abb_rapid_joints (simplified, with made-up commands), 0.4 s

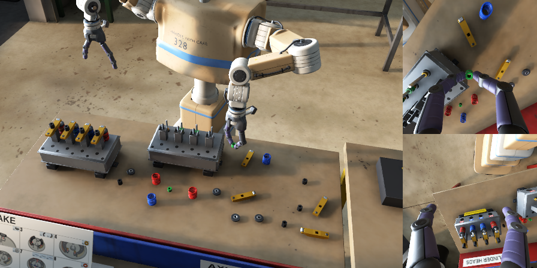R joints 143 43 -116 118 -84 38 69, 324 -305 299, 0 0 -100, 0 100 0, 126, tips 0 -74 146, 0 74 147. L joints 117 44 -119 119 -73 11 47, 349 303 145, 1 0 -100, 42 91 1, 11, tips 0 13 145, 0 -14 146. Torso joints 504. Base. Camera 1304 674 1142, -65 -34 -68, -47 88 1
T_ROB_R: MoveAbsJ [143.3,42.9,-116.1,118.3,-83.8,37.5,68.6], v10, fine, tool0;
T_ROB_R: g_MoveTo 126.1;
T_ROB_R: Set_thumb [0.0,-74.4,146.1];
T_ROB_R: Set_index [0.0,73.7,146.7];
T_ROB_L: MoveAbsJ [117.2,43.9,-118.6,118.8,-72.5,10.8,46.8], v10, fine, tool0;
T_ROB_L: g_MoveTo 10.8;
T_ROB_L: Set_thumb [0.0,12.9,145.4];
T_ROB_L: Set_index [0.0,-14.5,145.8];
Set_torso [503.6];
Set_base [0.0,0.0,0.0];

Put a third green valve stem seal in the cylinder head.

T_ROB_R: MoveAbsJ [143.2,43.0,-116.1,118.3,-83.7,37.4,68.7], v10, fine, tool0;
T_ROB_R: Set_index [0.0,73.6,146.8];
T_ROB_L: MoveAbsJ [122.1,30.8,-113.8,125.6,-68.8,17.3,68.1], v300, fine, tool0;
T_ROB_L: g_MoveTo 0.0;
T_ROB_L: Set_thumb [0.0,6.7,143.4];
T_ROB_L: Set_index [0.0,-5.0,142.7];
Set_base [0.0,-0.1,0.0];
